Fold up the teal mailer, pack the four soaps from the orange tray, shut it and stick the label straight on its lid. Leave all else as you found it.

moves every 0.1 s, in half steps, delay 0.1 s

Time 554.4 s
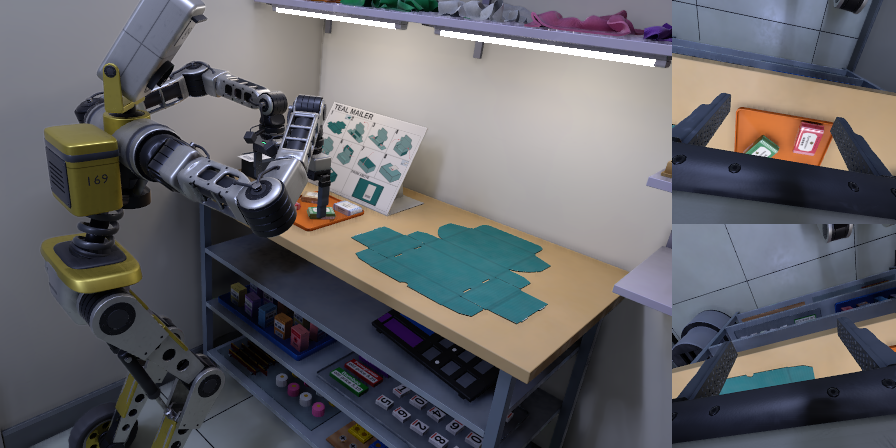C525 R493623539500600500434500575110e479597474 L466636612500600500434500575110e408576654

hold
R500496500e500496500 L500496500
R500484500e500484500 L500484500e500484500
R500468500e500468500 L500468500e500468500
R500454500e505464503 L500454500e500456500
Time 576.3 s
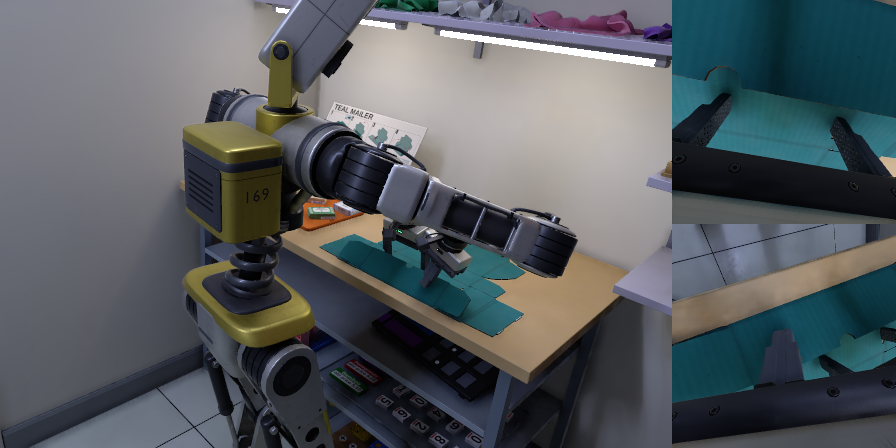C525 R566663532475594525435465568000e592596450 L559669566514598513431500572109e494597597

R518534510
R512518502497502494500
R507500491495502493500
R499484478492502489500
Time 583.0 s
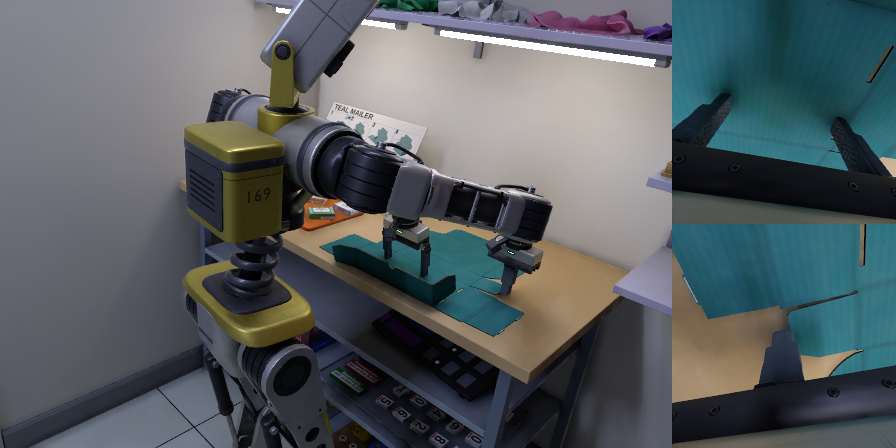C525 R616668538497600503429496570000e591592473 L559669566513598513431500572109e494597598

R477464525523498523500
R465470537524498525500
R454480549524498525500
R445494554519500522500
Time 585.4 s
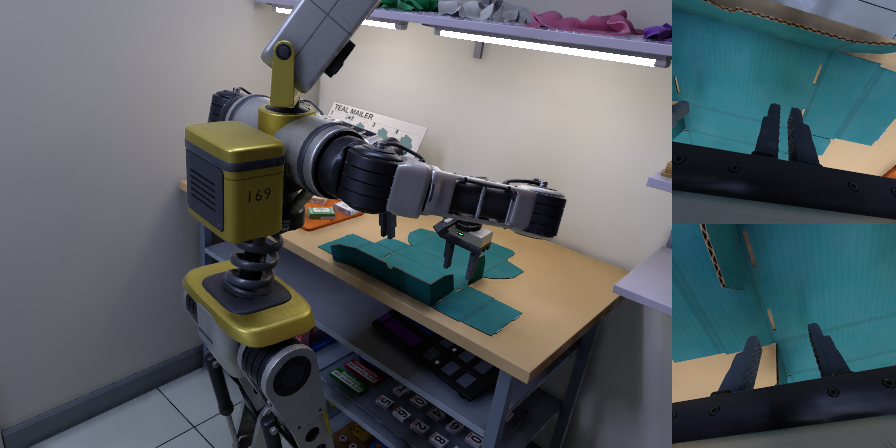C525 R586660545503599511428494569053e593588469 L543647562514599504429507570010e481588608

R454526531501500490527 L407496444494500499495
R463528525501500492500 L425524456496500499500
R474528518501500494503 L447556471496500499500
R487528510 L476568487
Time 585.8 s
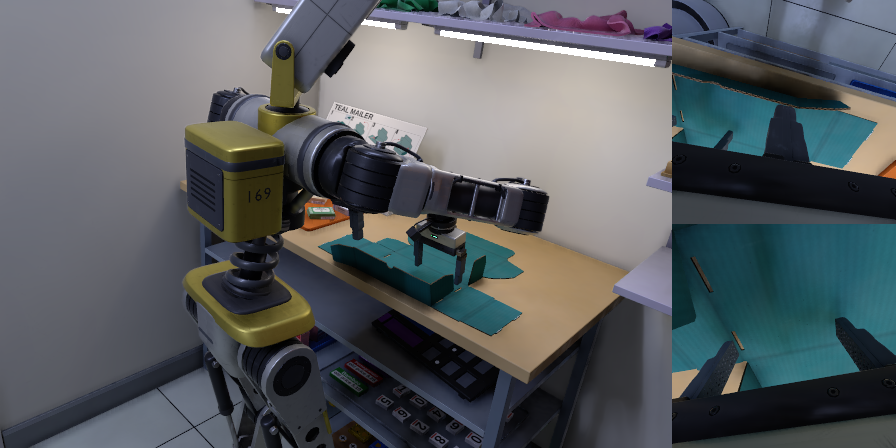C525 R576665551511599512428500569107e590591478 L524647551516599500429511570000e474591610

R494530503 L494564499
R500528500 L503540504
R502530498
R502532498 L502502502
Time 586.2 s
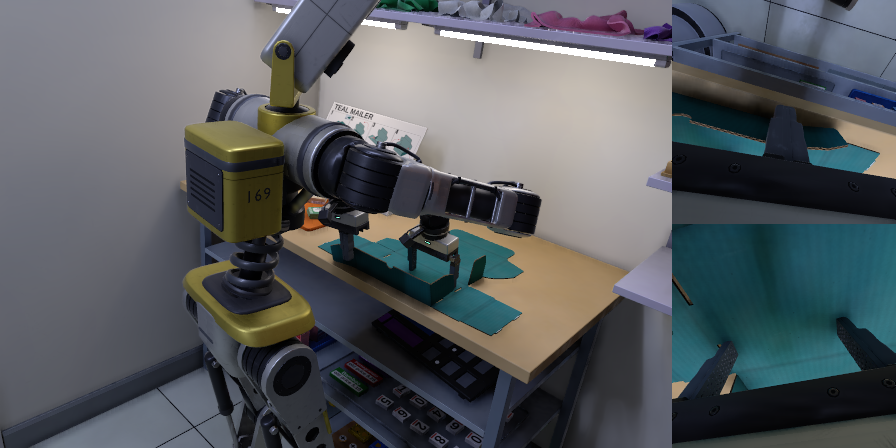C525 R574669552512598513428500570109e588593480 L521659549516599499429512569000e471597609

hold
hold
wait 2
L505500505
hold
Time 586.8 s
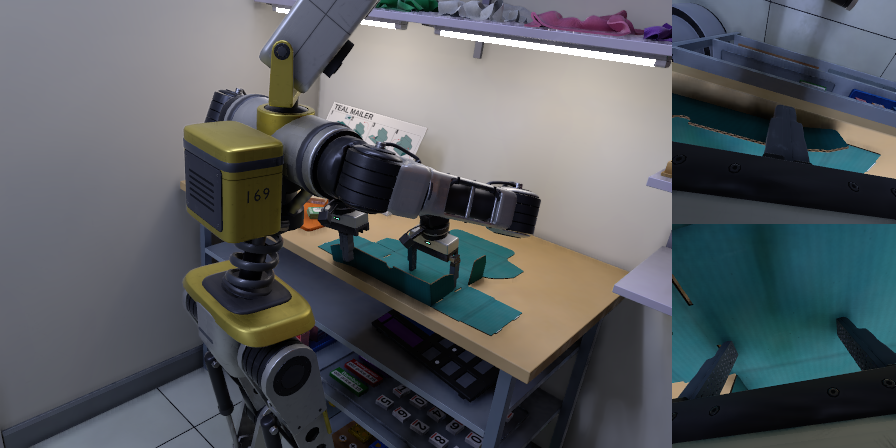C525 R574669552512598513428500570109e588594480 L521659549516599499429512569000e471597609

L505502503
hold
hold
L515500520
L525502537500502500500
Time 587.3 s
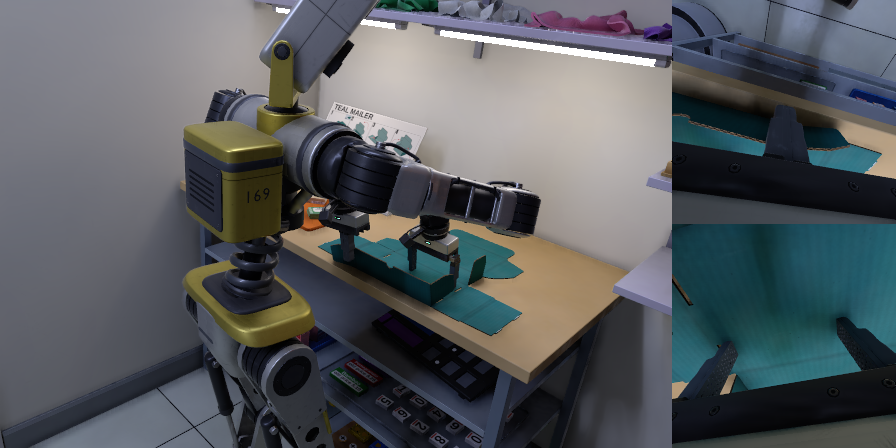C525 R574669552512598513428500570109e588594480 L522659550516599499429512569000e471597609

L521508548
L507514550
L487524550
L470534547
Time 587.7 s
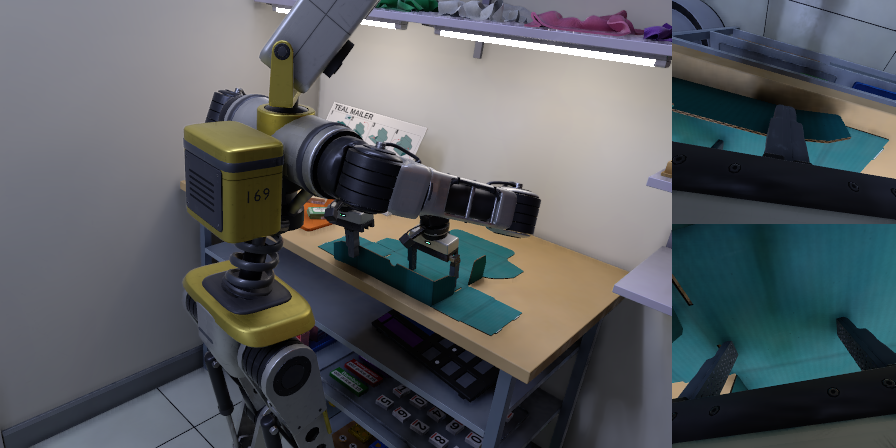C525 R574669552512598513428500570109e588594480 L525660558516599499430512570000e467595611

L464542543
L471536534
L485522520
L499508510
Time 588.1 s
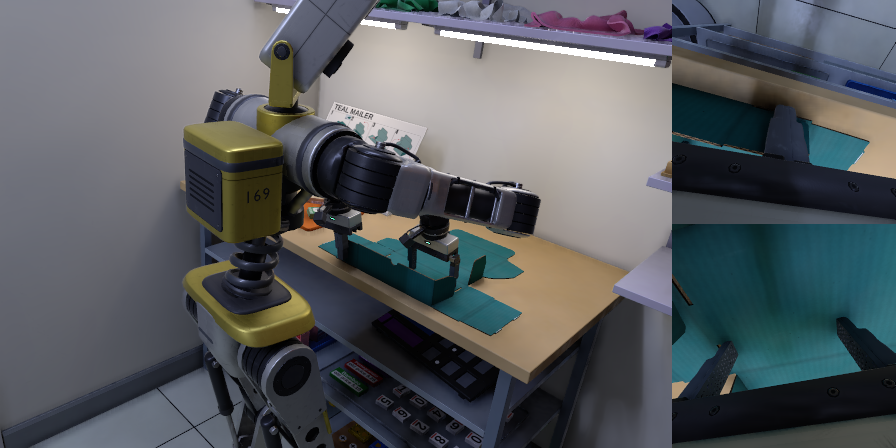C525 R574669552512598513428500570109e588594480 L518667566516599499430512570000e456595612

L516498516497500505500
L532494524491500507500
L552492523485502506500
L566492513480502501500
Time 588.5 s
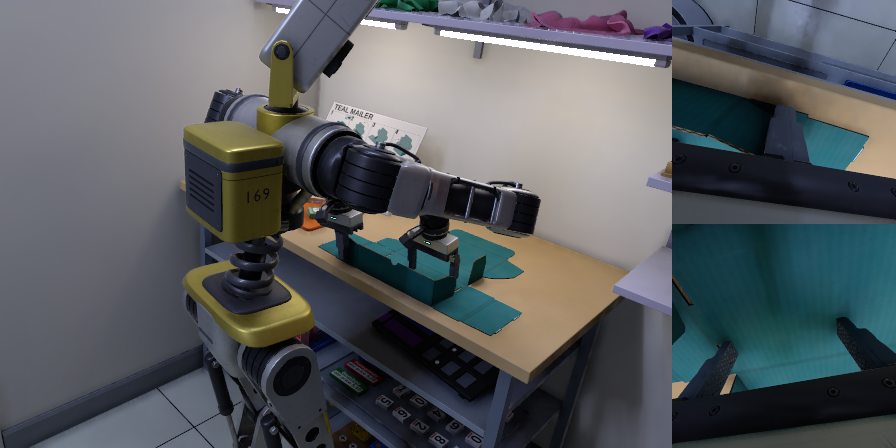C525 R574669552512598513428500570109e588594480 L520667569514599496430512570000e456594612

L574494496479500491500
L571498476479500483500
L556502456481500480500
L539506444483500482500
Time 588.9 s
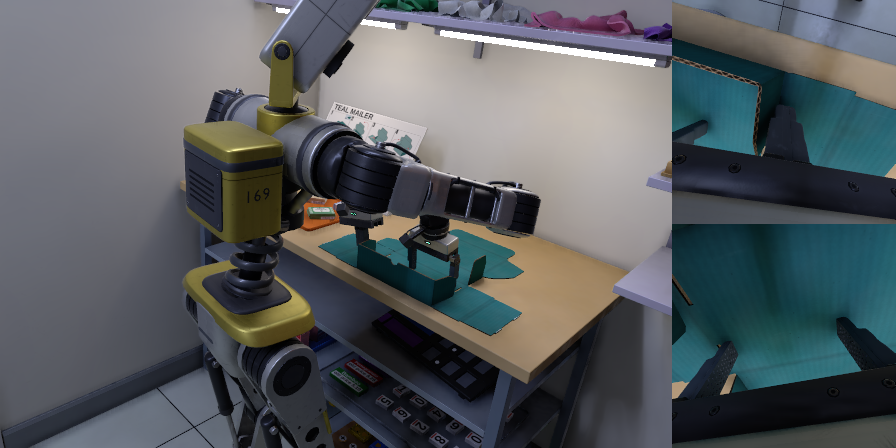C525 R574669552512598513428500570109e588594480 L534666568519597482431526568000e462595611

L517508445488500488500
L504506455491500493500
L500504474
L501504496
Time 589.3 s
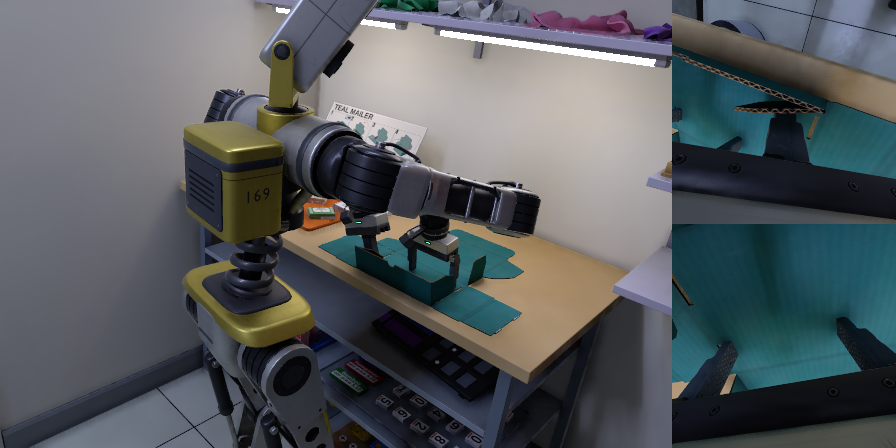C525 R574669552512598513428500570109e588594480 L539666557528592473434539565000e464600610

L501502524503500504500
L499502553507500509500
L489500578514500514500
L475498594519500518500
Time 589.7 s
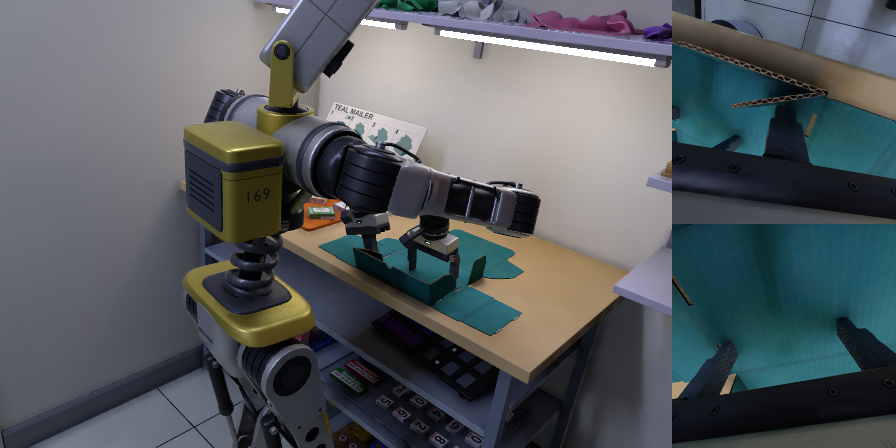C525 R574669552512598513428500570109e588594480 L538666561526593475433536565000e464599610

L474494603519500520500e486462514
L485492605517500520500
L503492607515500518500
L517494605514500514500
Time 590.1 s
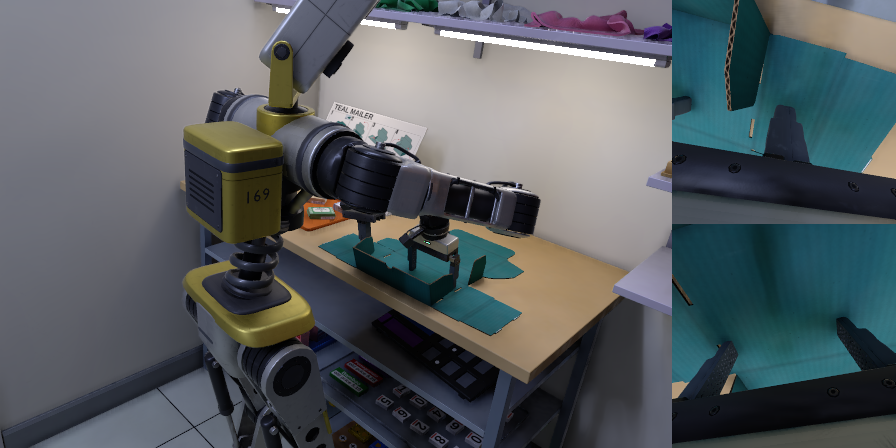C525 R574669552512598513428500570109e588594480 L534665582513598488430518569000e461592612

L530498599512500512500
L539504591512500512500
L542514571510500511500
L539516549507500507500
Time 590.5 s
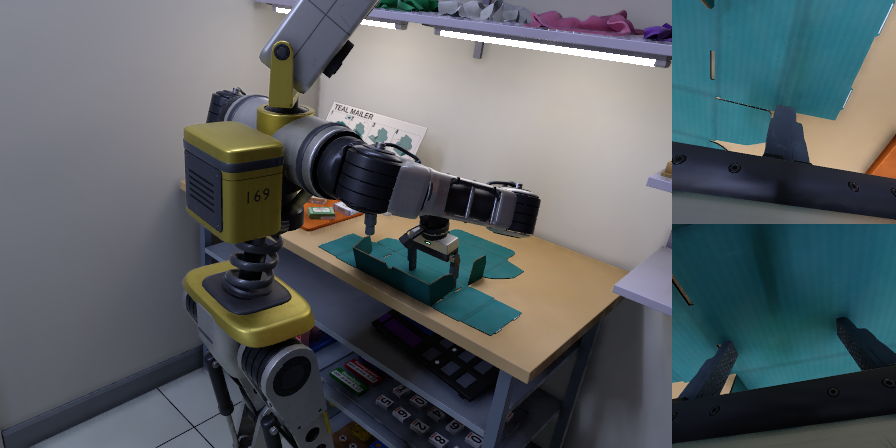C525 R574669552512598513428500570109e588594480 L538664602503600496429505570000e468590612

L526514525
hold
hold
L502502502
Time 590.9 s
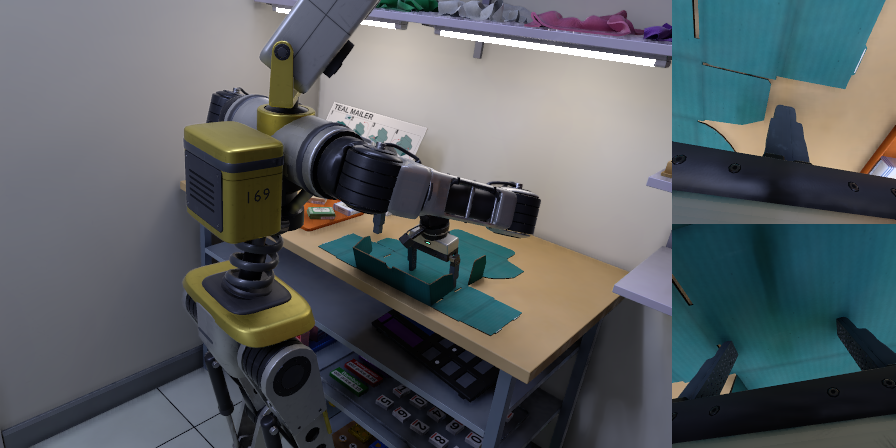C525 R574669552512598513428500570109e588594480 L544666609500600499429500570000e475591610

hold
hold
L503504504
L503506504
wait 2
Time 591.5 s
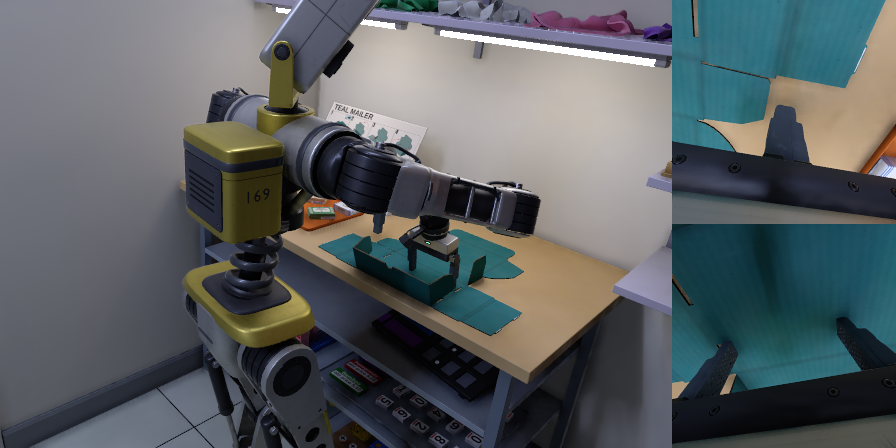C525 R574669552512598513428500570109e588594480 L544666609500600500429500570000e475591610

hold
L504514499
L504524497
L505526495
L509520493
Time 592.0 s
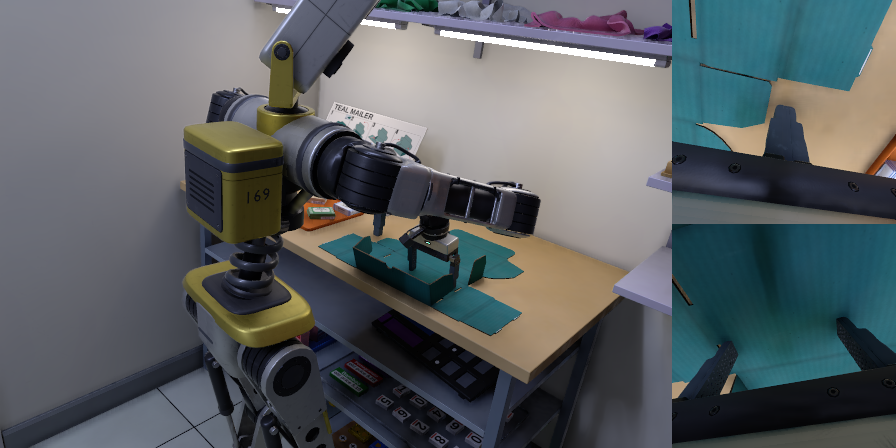C525 R574669552512598513428500570109e588594480 L544668608500600500429500570000e475592609

L511512492
L513504492
L513498492498500498500
L509488495495500495500
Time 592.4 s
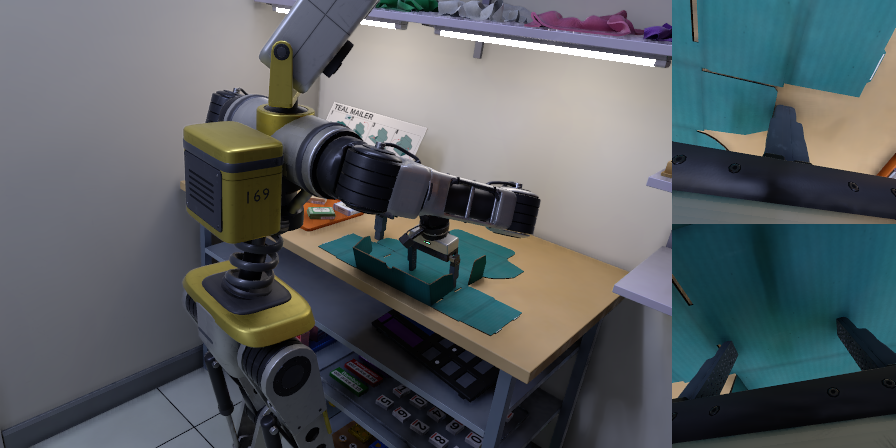C525 R574669552512598513428500570109e588594480 L545670607500600500429500570000e477593608

L511476492490500489500
L515468490486500486500
L520464485479500481500
L525464478476500475500
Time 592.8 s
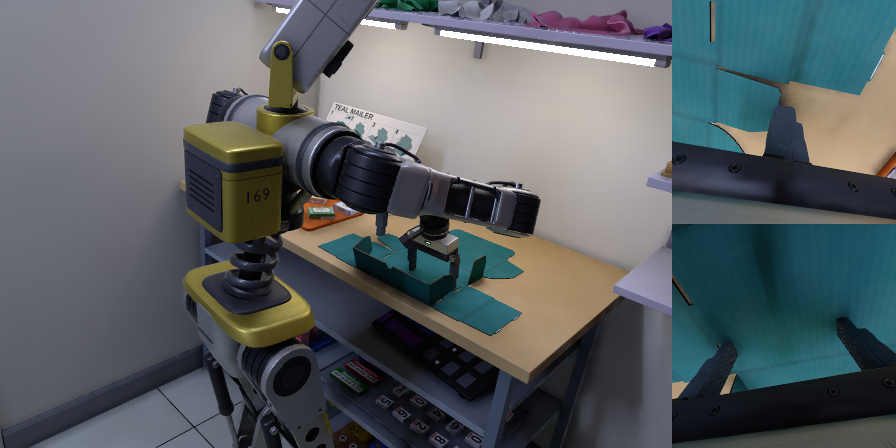C525 R574669552512598513428500570109e588594480 L546666606505600495429507570000e474592610

L538472468474500473500
L548480455476502475500
L559492443479502481500
L554498450484500486500
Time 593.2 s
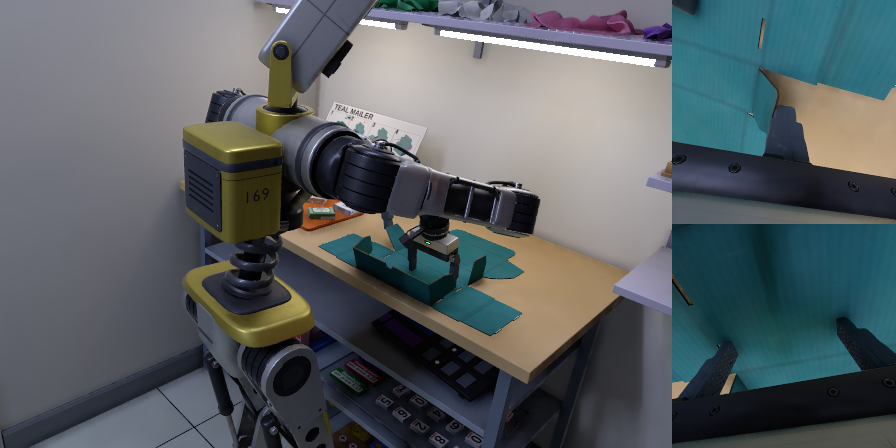C525 R574669552512598513428500570109e588594480 L552659600522595479432531567000e470592611

L550510457488500490500
L547524459493500493500
L540534466497500496500
L531540473
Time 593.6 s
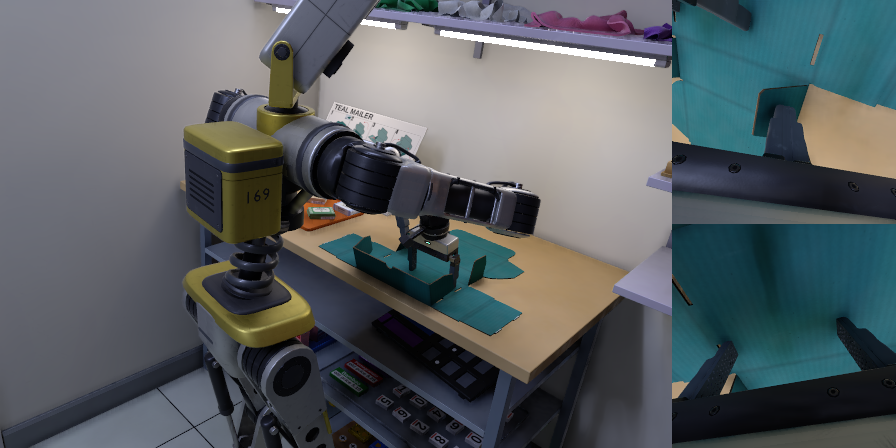C525 R574669552512598513428500570109e588594480 L562660590530591471435542564000e476596608

L522540481
L516536488
L509522495
L504510499
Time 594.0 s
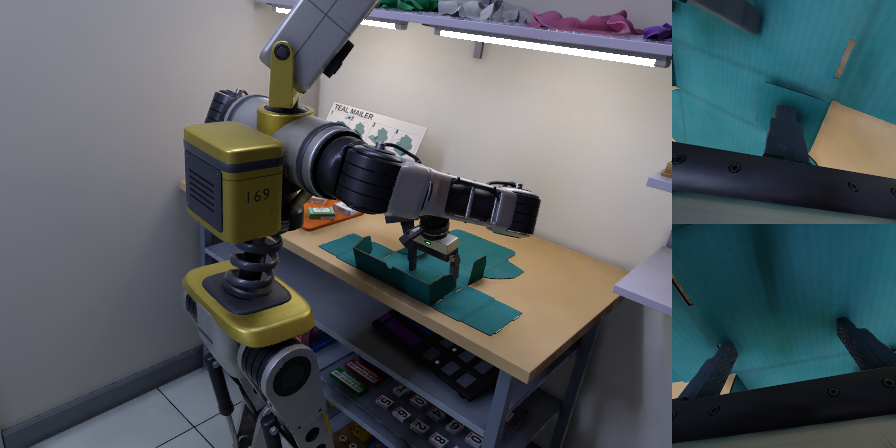C525 R574669552512598513428500570109e588594480 L567668586530591471435542564000e481600604

R500532498498500500500 L499492504503500504500
L492472513505500507500
L479446525510500513500
L471430534516500516510
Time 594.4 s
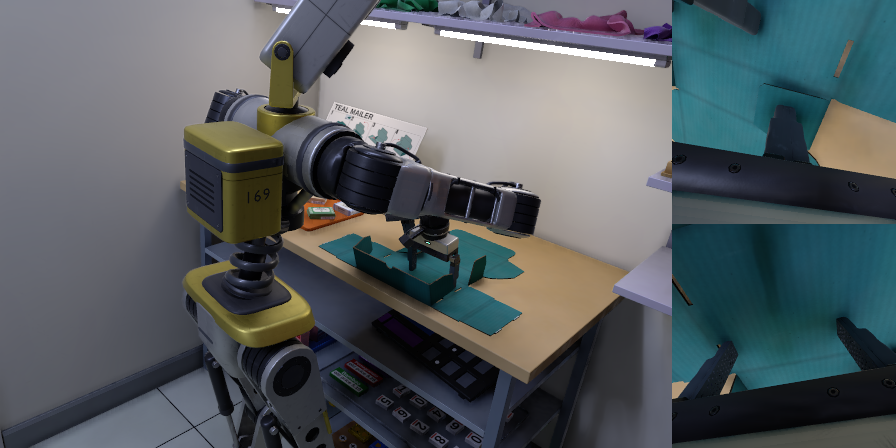C525 R574669552513598513428500570109e588594480 L566665586528592473434539565000e481598605

L467430539519500520508
L473444538519500524525e511442509
L490470530518500528500e539460490
L509490519516502528534e559476476
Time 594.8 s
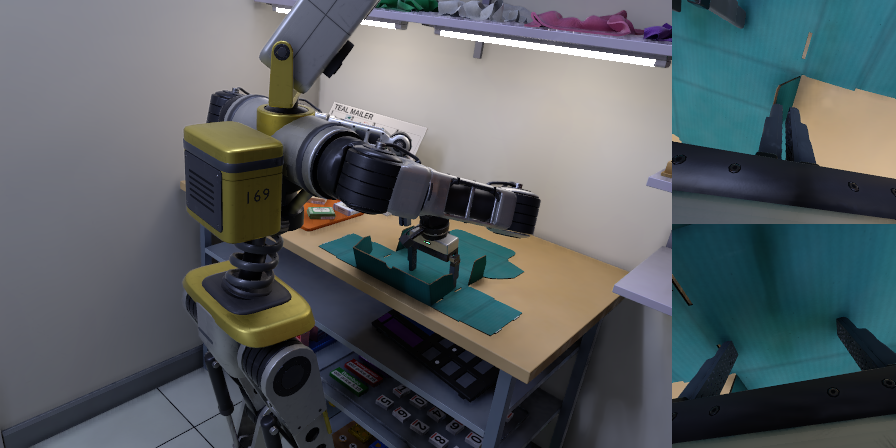C525 R574669552513598513428500570109e588594480 L559651593515598485430521568011e480587608

L516500510514502524500
L513502508510500517500
L509502505505500509500
hold
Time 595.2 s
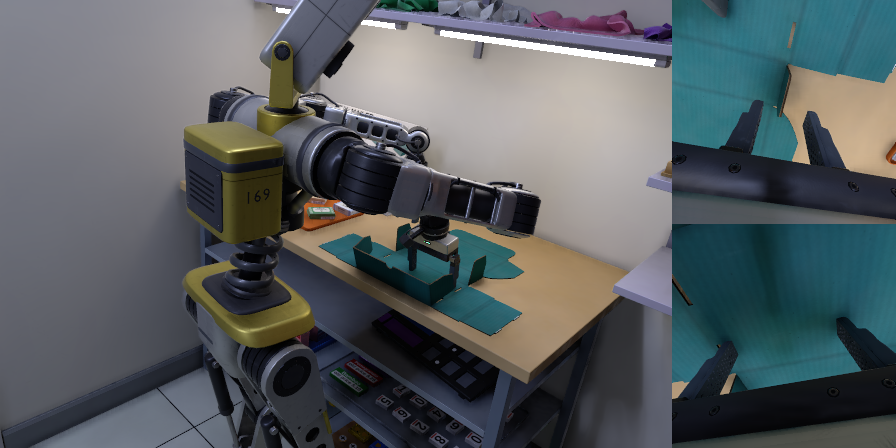C525 R574669552513598513428500570109e588594480 L561649596498600495429502570045e491583603

L503504504
hold
R501532496 L502506502500500500497
R501532492 L502518502498500502497
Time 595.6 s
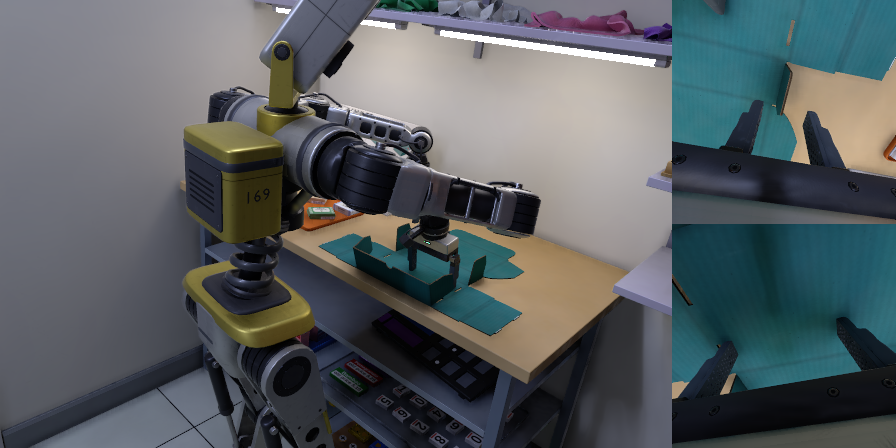C525 R574669552513598513428500570109e588594480 L561649596497600496429500570045e492583603

R500532488 L502534502496500503497
L504548499496500503500
R500532488 L504552499499500504496
L504544499498500502500
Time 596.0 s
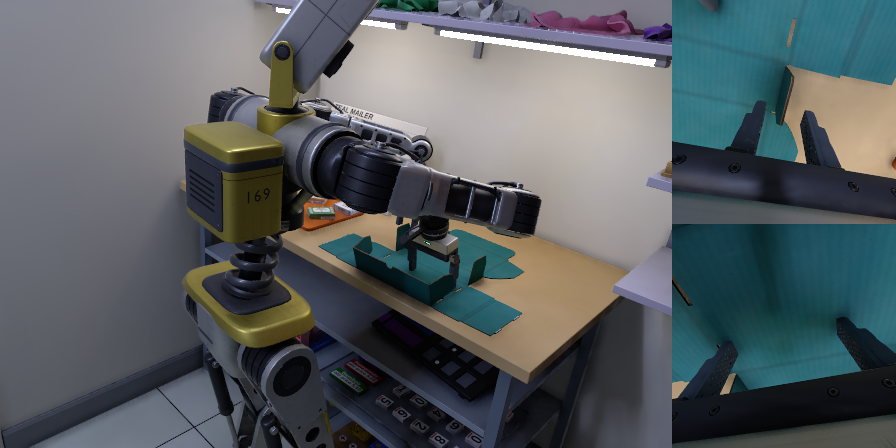C525 R574669552513598514428500570109e589594480 L561656596495600495429500570035e493586601

L504532499498500500496
L502518502
L502508502500500500496
hold
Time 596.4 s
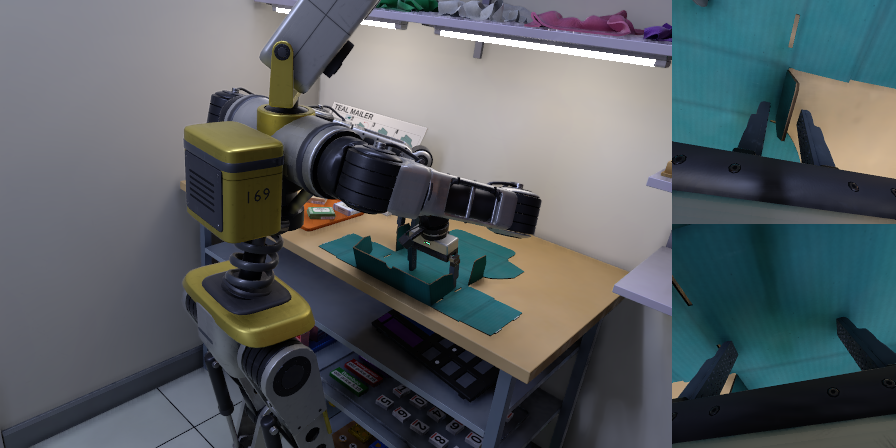C525 R574669552513598514428500570109e589594479 L562662596494600494429500570027e495590599

L502502500500500502496
hold
L502502500500500500496
L502502502
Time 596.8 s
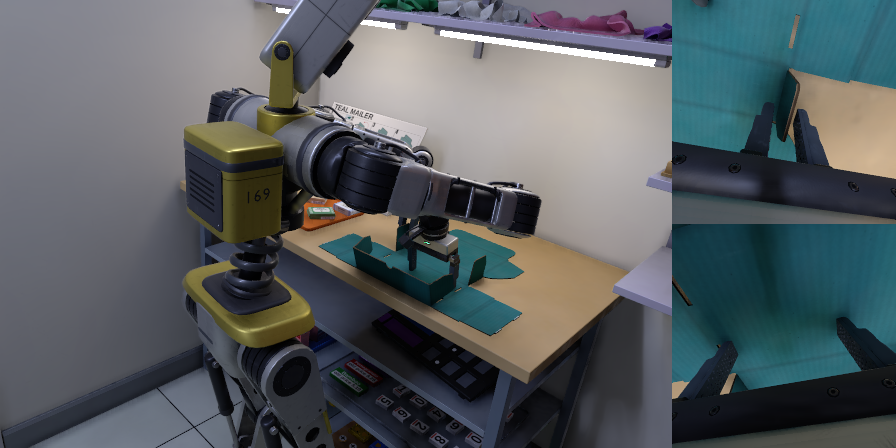C525 R574669552513598514428500570109e589594479 L562662596494600494429500570019e495590599

L502502502500500500496
hold
L502502500500500500496
hold
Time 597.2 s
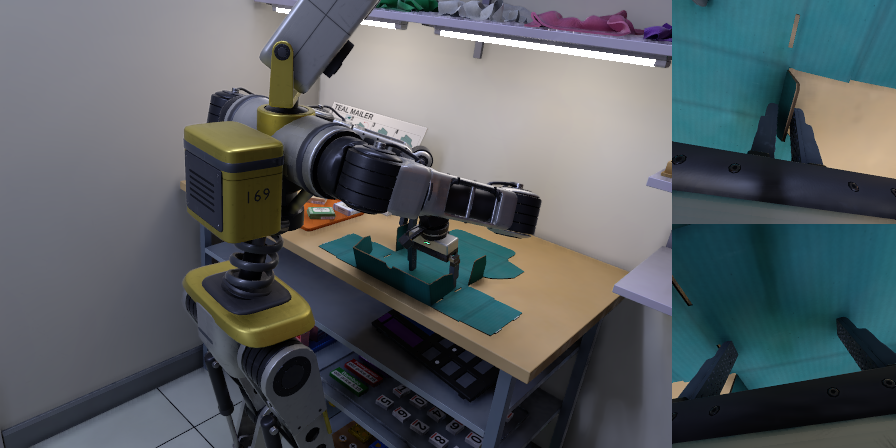C525 R574669552513598514428500570109e589594479 L562662596494600494429500570011e495590599

L502502502500500500497
hold
L502502502500500502497
hold
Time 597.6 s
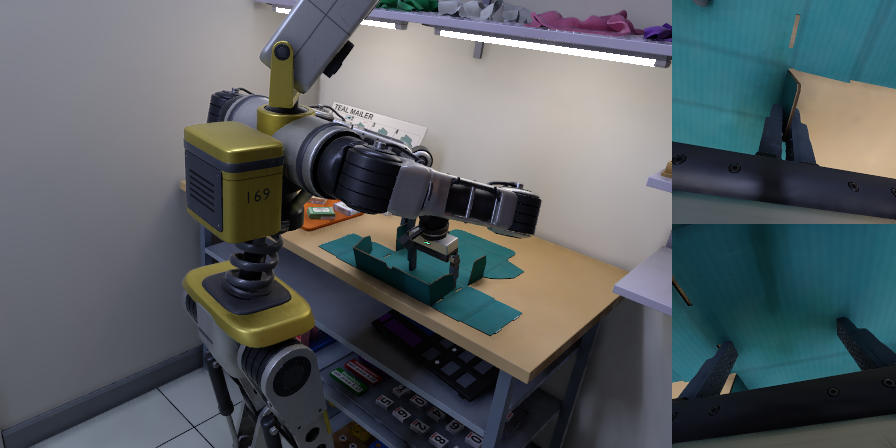C525 R574669552513598514428500570109e589594479 L562662595495600494429501570003e495590599

L499502506500500502500
hold
hold
L499502506500500502505
L499502506502500502500
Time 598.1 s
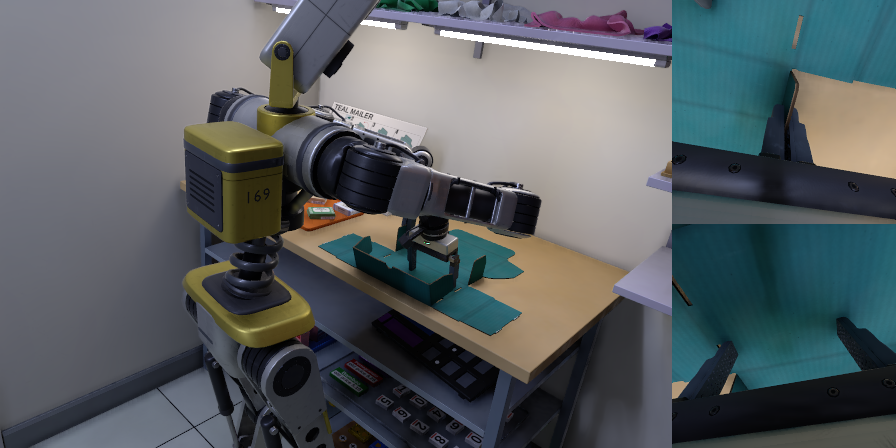C525 R574669552513598514428500570109e589594479 L562662595495600493429501570002e495590599

L494496501508500497500
L489490495513500492500
L482486490516500488500
L480484485518500485500
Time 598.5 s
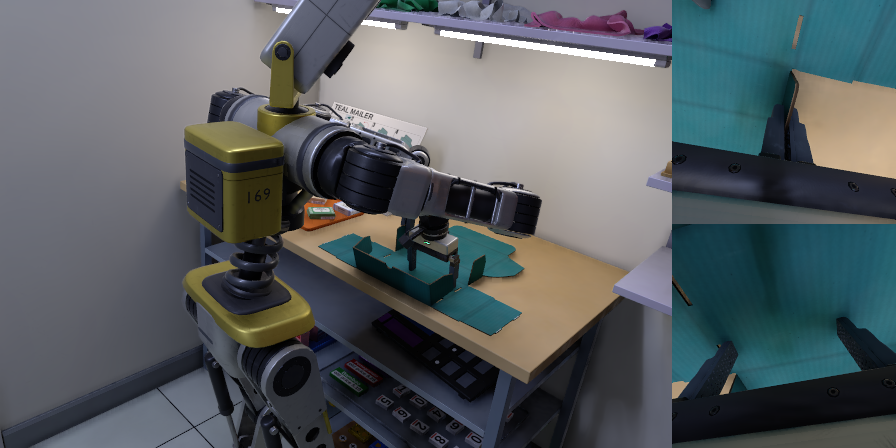C525 R574669552513598514428500569109e589594479 L561661595499600498429501570003e492589602

L477484479520500483500
L477488477520500483505
L476492475518502483500
L474496471516502486500
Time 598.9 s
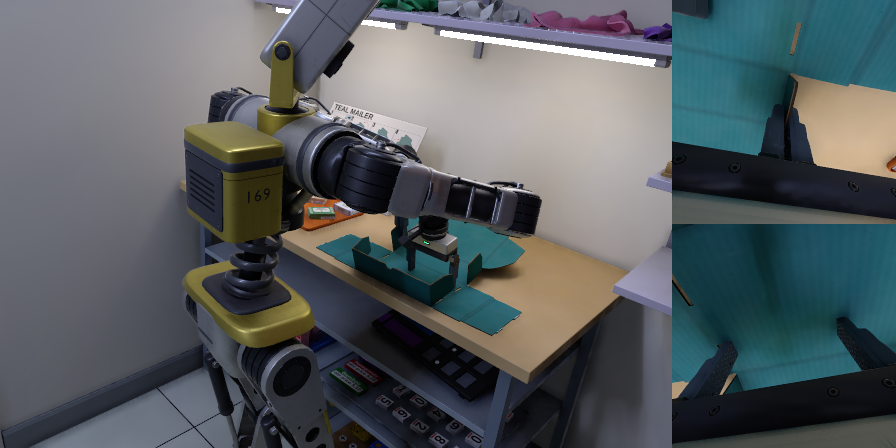C525 R574669552513598513427500568109e589594479 L557658591513598513428500570003e484586607

L474502471516502486500
L473510469516502488500
L473516469515502490500
L473522469513502490500
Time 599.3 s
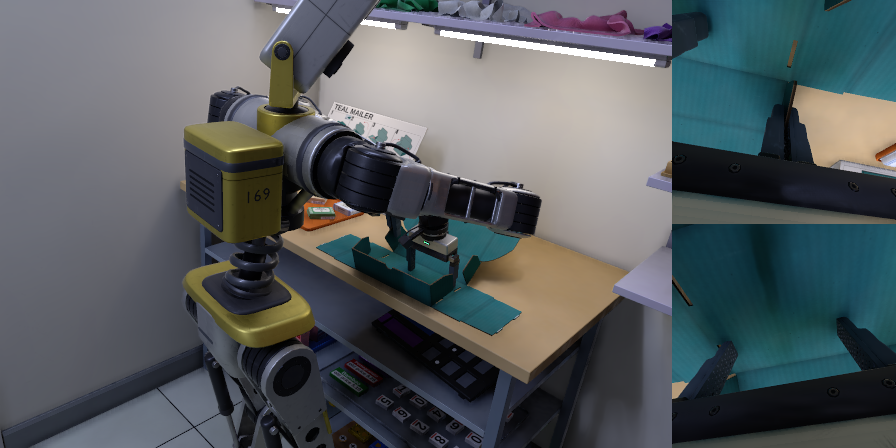C525 R574669552513598514427500568109e589594479 L553657587527593527428501569003e480586609

L476528473509502493500
L478532473505502495500
L481536476504502497500
L483538480
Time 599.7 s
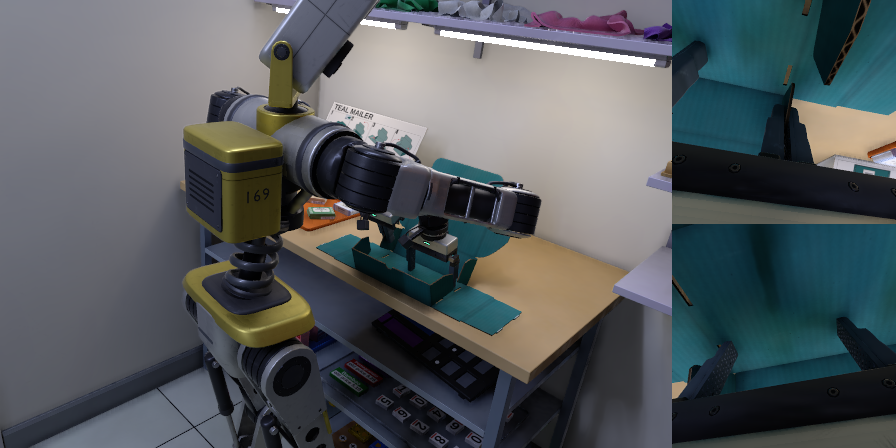C525 R574669552513598514427500568109e589594479 L549659582534587535428501569003e479589608

L486540484498502502500
R505528489 L488540486
R501510490494506503500 L493530491
R494484489495506505500
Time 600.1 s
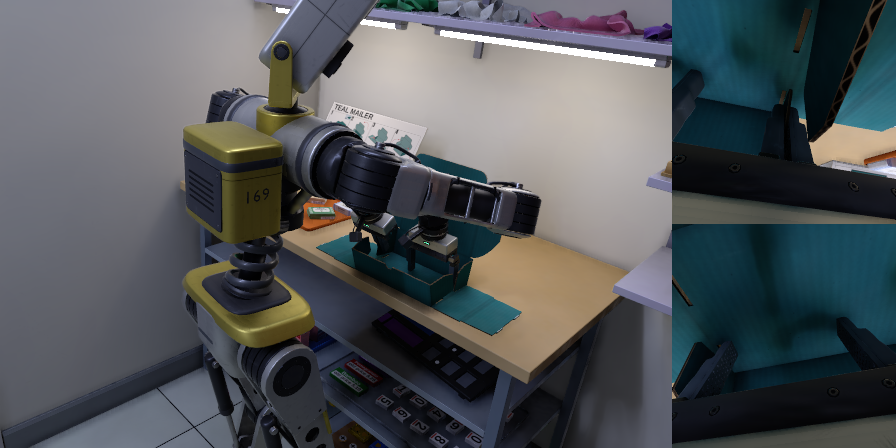C525 R574669552513598514427500568109e589594479 L546665579536586537429500570003e479593608

R482450484495504505500 L500512498
R469418480
R461416467498502502500
R456426458
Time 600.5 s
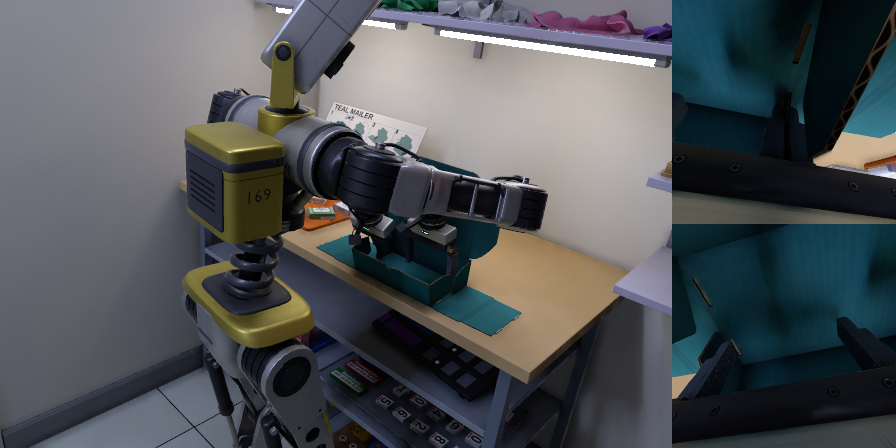C525 R570660549511599510429500570110e590589478 L545666578536586536428500570003e479593607

R448446447
R439466438
R434486433
R432500433
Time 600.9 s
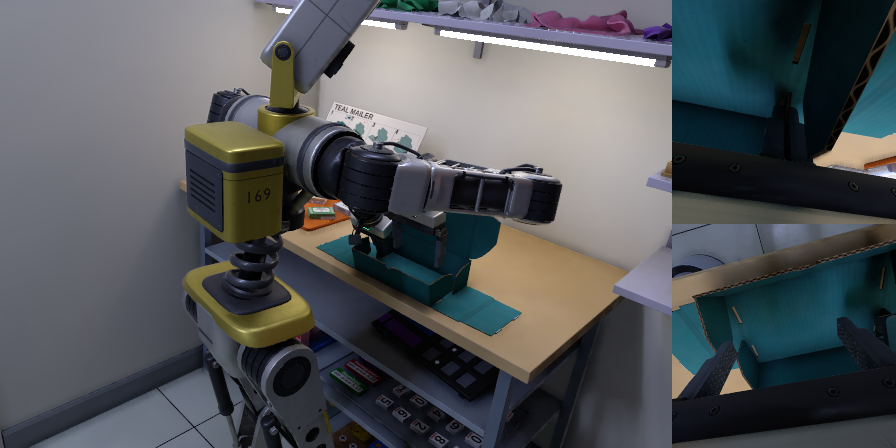C525 R559647538510599510429500571110e593583472 L545666578536586536429500570002e479593607

R441516442
R457528456
R479540477
R495542495
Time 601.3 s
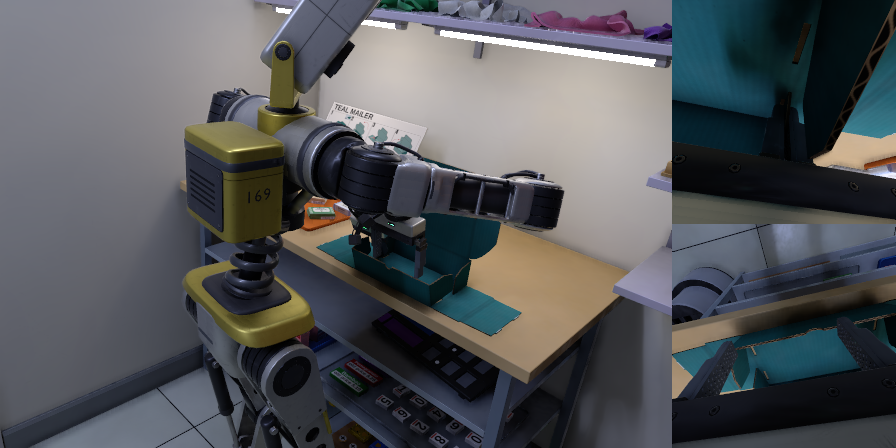C525 R547650525510599510429500571110e593586470 L545666578536586536429500570002e479593607

R500528502
hold
R500502502
hold
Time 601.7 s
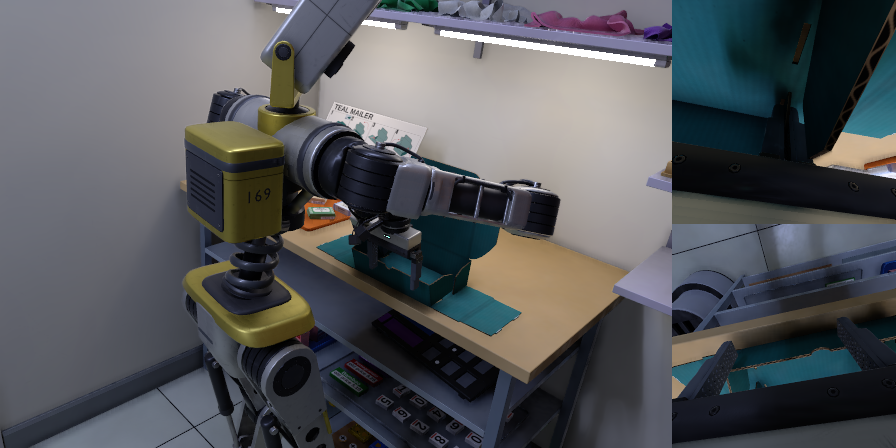C525 R546655524510599510429500571110e592589470 L545666578536586536429500570002e479593607

R502500502
R509502509500498500500
R519504518
R521506521
R521506521500498500500 L500508500500502500500
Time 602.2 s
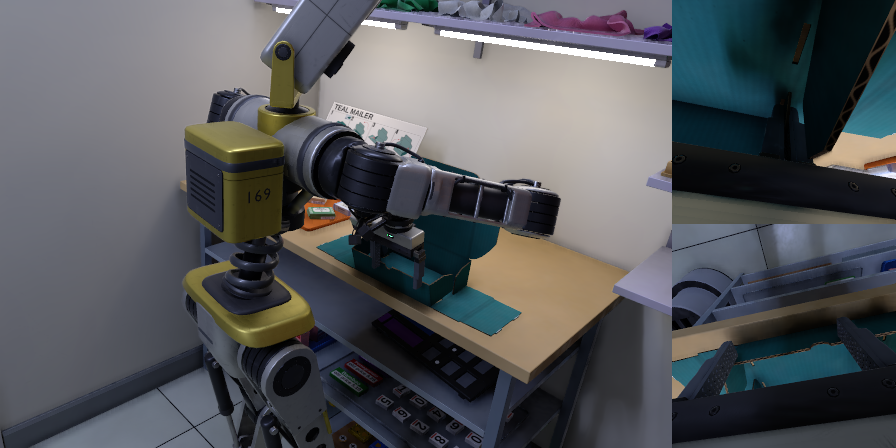C525 R548656527510599510429500570110e592589470 L545666578536586536429500570002e479593607

R521506521 L502506502503502495500
R521506521 L505504503509500491500
R514504514 L505500505512500488500
L506498503514500488500
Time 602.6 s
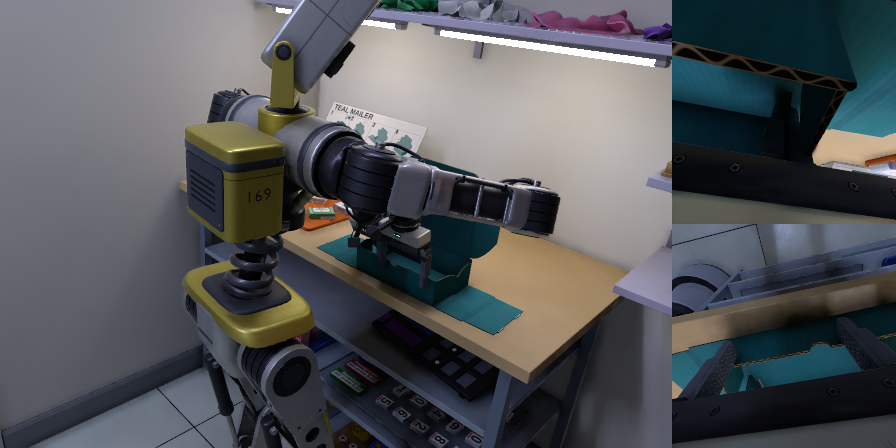C525 R552657531509599510428500569109e592589471 L546666579539583540428500570003e479594607

L504498501
L502500500505500495500
hold
hold
